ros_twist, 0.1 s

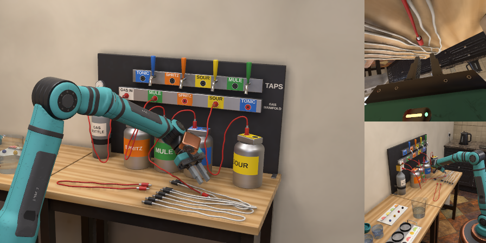R 485 -603 848, -51 -56 -65, 66 -74 12, 24. Camera -1212 -557 1493, 97 2 -24, 3 -100 3

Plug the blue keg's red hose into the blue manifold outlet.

twist: {linear: {x: 0.000, y: -0.004, z: -0.028}, angular: {x: 0.00, y: 0.00, z: 0.00}}
gripper: {position: 0.024}
